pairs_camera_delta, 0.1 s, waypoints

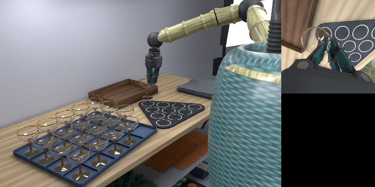R 64 -72 1609, -6 92 40, 82 27 -51, 11. Camera 631, -3 -94 -34

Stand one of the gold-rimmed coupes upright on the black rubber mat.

position x=+0 y=+9 z=+4 rotation rx=-0.3 ry=+0.4 rz=+0.1 grip=-11
